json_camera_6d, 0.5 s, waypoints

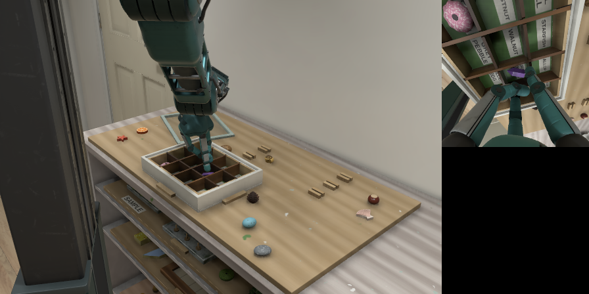R -53 37 1288, 15 89 43, 98 -9 -16, 36, tips 0 19 137, 26 15 164, -25 14 164. Base. Camera 694, -1 -90 -45
{"arm": {"position": [-0.053, 0.037, 1.288], "rotation": [0.100, -0.447, 0.889, 0.984, -0.089, -0.155], "gripper": 0.036, "thumb": [0.000, 0.019, 0.137], "index": [0.026, 0.015, 0.164], "middle": [-0.025, 0.014, 0.164]}, "base": [0.000, 0.000, 0.000]}

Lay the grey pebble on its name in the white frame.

{"arm": {"position": [-0.054, 0.031, 1.285], "rotation": [0.099, -0.445, 0.890, 0.984, -0.090, -0.155], "gripper": 0.042, "thumb": [0.000, 0.025, 0.128], "index": [0.032, 0.018, 0.164], "middle": [-0.030, 0.017, 0.164]}, "base": [0.000, 0.000, 0.000]}
